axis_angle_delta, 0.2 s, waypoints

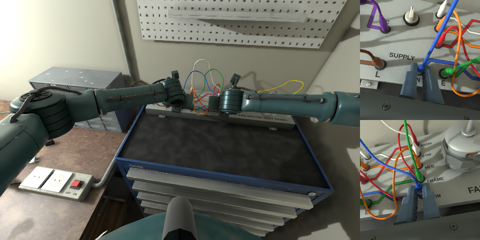R 614 -165 1034, 75 -10 -66, -14 -99 0, 10. L 642 -7 1014, 64 -14 -76, -22 -98 0, 10. Base. Head 0 43. Camera 112 0 1426, 73 0 -68, 0 -100 0

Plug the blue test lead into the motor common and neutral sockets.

right position: 0.0 0.0 -0.1; rotation: -0.17 0.98 -0.11 0.4; gripper: 0.0
left position: -0.1 0.0 0.1; rotation: -0.05 0.93 0.36 0.5; gripper: 0.0
base: 0.0 0.0 0.0
